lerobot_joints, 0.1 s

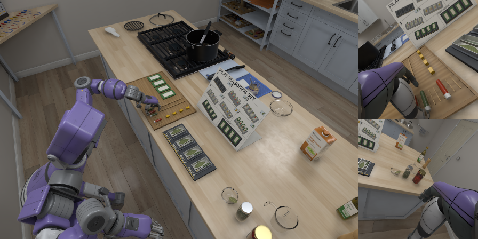R joints 154 73 -77 122 -86 99 -130, 414 -270 1170, 0 0 -100, 100 0 0, 96, tips 15 -12 123, 21 106 124, 4 106 125, -13 107 122. L joints 118 111 -84 130 64 -69 54, 370 468 957, 0 0 -100, -87 -50 0, 39, tips 15 -9 125, 15 -84 125, 6 -43 74, -10 -40 66. Torso joints 368. Base. Camera 539 -464 1953, 0 66 -75, 100 0 0
{"right_j1.pos": 154.4, "right_j2.pos": 72.6, "right_j3.pos": -76.6, "right_j4.pos": 121.9, "right_j5.pos": -85.6, "right_j6.pos": 99.2, "right_j7.pos": -130.5, "right_grip.pos": 100, "right_thumb_x.pos": 14.9, "right_thumb_y.pos": -12.0, "right_thumb_z.pos": 123.1, "right_index_x.pos": 21.1, "right_index_y.pos": 105.6, "right_index_z.pos": 124.2, "right_middle_x.pos": 3.9, "right_middle_y.pos": 106.3, "right_middle_z.pos": 125.3, "right_ring_x.pos": -12.5, "right_ring_y.pos": 106.7, "right_ring_z.pos": 121.6, "left_j1.pos": 118.3, "left_j2.pos": 111.3, "left_j3.pos": -83.6, "left_j4.pos": 130.1, "left_j5.pos": 64.0, "left_j6.pos": -69.0, "left_j7.pos": 53.7, "left_grip.pos": 41, "left_thumb_x.pos": 14.9, "left_thumb_y.pos": -9.2, "left_thumb_z.pos": 124.8, "left_index_x.pos": 15.0, "left_index_y.pos": -83.9, "left_index_z.pos": 125.2, "left_middle_x.pos": 6.3, "left_middle_y.pos": -43.3, "left_middle_z.pos": 74.3, "left_ring_x.pos": -9.8, "left_ring_y.pos": -40.4, "left_ring_z.pos": 65.9, "t1.pos": 368.3, "forward.pos": 0.0, "left.pos": 0.0, "turn_left.pos": 0.0}

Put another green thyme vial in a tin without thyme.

{"right_j1.pos": 154.4, "right_j2.pos": 72.6, "right_j3.pos": -76.6, "right_j4.pos": 121.9, "right_j5.pos": -85.6, "right_j6.pos": 99.2, "right_j7.pos": -130.5, "right_grip.pos": 100, "right_thumb_x.pos": 14.9, "right_thumb_y.pos": -12.0, "right_thumb_z.pos": 123.1, "right_index_x.pos": 21.1, "right_index_y.pos": 105.6, "right_index_z.pos": 124.3, "right_middle_x.pos": 3.9, "right_middle_y.pos": 106.3, "right_middle_z.pos": 125.3, "right_ring_x.pos": -12.6, "right_ring_y.pos": 106.7, "right_ring_z.pos": 121.6, "left_j1.pos": 117.8, "left_j2.pos": 111.2, "left_j3.pos": -84.5, "left_j4.pos": 130.0, "left_j5.pos": 63.0, "left_j6.pos": -68.0, "left_j7.pos": 54.4, "left_grip.pos": 41, "left_thumb_x.pos": 14.8, "left_thumb_y.pos": -9.2, "left_thumb_z.pos": 124.8, "left_index_x.pos": 15.0, "left_index_y.pos": -83.9, "left_index_z.pos": 125.2, "left_middle_x.pos": 6.3, "left_middle_y.pos": -43.4, "left_middle_z.pos": 74.1, "left_ring_x.pos": -9.8, "left_ring_y.pos": -40.4, "left_ring_z.pos": 65.4, "t1.pos": 368.3, "forward.pos": -0.1, "left.pos": 0.0, "turn_left.pos": 0.0}
